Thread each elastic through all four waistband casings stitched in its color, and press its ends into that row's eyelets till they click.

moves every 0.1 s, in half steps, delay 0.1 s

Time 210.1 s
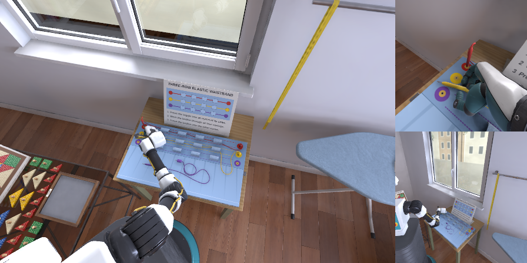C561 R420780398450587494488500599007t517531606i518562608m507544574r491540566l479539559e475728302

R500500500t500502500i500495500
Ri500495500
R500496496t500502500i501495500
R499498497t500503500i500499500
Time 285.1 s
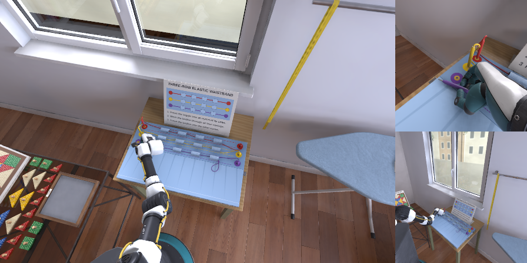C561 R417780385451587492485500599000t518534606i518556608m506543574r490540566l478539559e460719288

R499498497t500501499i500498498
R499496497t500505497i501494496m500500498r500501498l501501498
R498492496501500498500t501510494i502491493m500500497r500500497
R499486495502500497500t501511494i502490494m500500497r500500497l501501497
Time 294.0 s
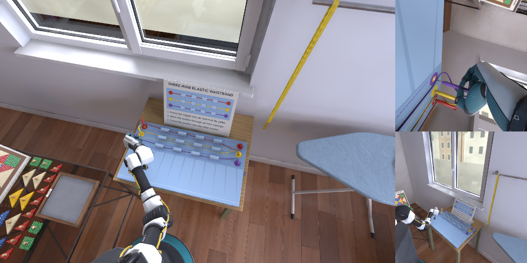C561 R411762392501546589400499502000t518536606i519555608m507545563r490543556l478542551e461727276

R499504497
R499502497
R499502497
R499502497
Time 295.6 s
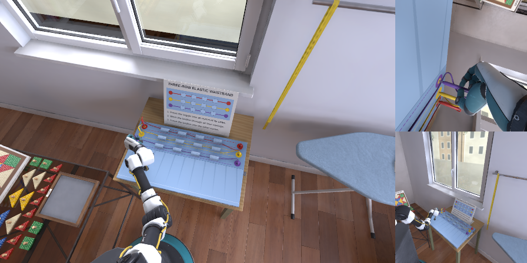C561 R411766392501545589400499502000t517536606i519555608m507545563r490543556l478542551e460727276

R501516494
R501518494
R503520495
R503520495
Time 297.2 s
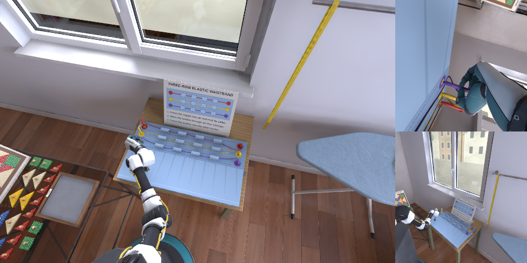C561 R411768392501545589400498502000t516537606i519555609m507545563r490543556l478542551e460727276

hold
R502510492t505519489
R501504494
R503502495
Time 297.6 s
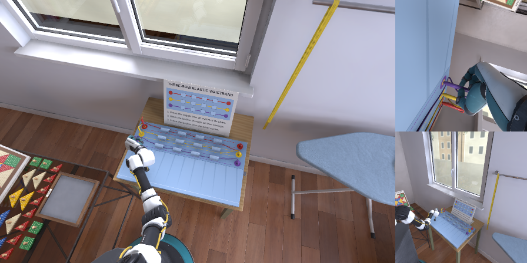C561 R411768392501545589400498502000t516537606i519555609m507545563r490543556l478542551e460727276

hold
hold
R500498496
R499494497t504514492i504484489
R498494499t501505498i501494497
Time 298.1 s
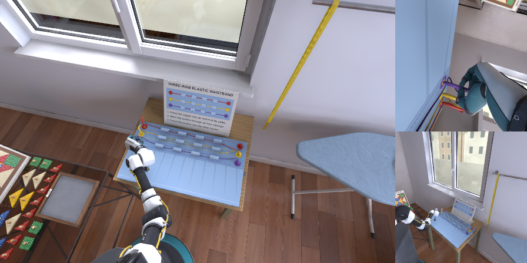C561 R411768392501546589400499502000t516537606i519555609m507545563r490543556l478542551e460727276

R499498497t499499500i500501500
Rt499497500i499503500
Rt500495501i500505500
Rt499487501i498516499m500499505r500498504l500498504
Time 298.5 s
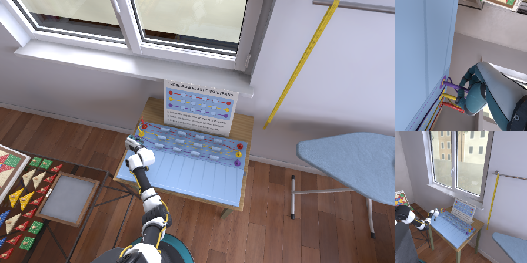C561 R411768392501546589400499502001t516535606i518557609m507545563r490543556l478542551e460727276

R498492499t501490501i499513499m500498507r500499504l500499503
R498486499t501494500i499507499m500498507r500498507l501498506
R499480495t501499499m500500506r500499504l501500503
R499478481m500500505r500500503l500500503
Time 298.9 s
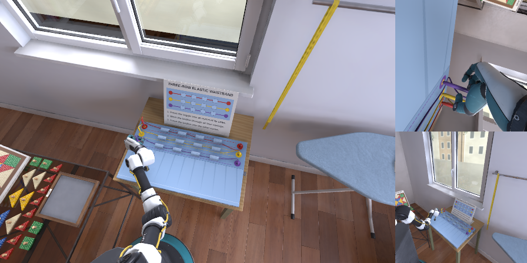C561 R411768392501546589400499502018t517524607i517570608m507543569r490541560l478540555e460727276

R497476466497500501500t499495500i499505500r500500502l500500502
R492458454491500499500t498487507i498514508r500500502
R490438450484500500500t498487509r500500502
R488418456477500500500r500500502l501500501
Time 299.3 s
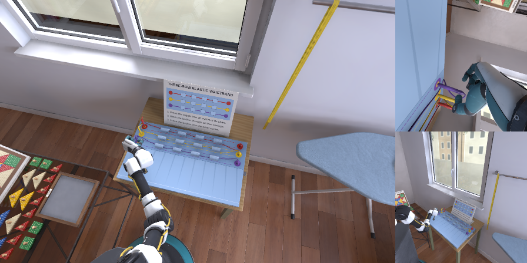C561 R410762386501549587400499502026t516519609i516576611m507543574r490541564l478540558e462730271

R489414466470500499500t500496503r500499501
R491426476475500499500
R493448484482500499500l500499501
R496472491489500498500
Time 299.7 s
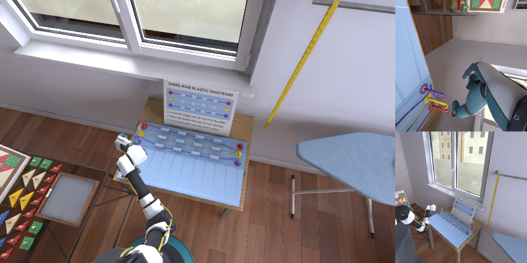C561 R408747378501564577400499502039t515509616i515584616m507543574r490540566l479540559e464729272

hold
hold
hold
hold
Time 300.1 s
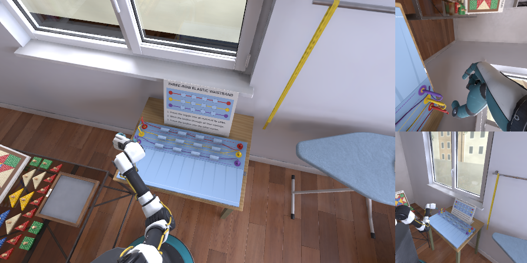C561 R408744377501567574400500502039t515509616i515584616m507543574r490540566l479539560e463729273

hold
hold
hold
hold
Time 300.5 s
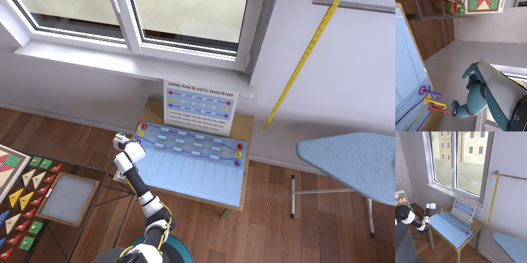C561 R408744377501567574400500502039t515509616i515584616m507543574r490540566l479539560e463729273

hold
hold
hold
hold
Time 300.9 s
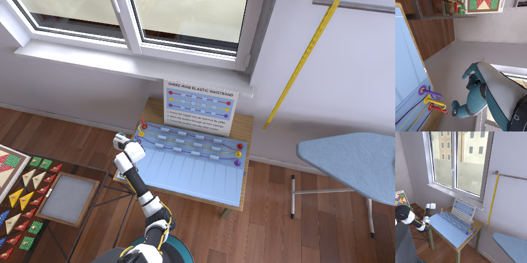C561 R408744377501567574400500502039t515509616i515584616m507543574r490540566l479539560e463729273

done
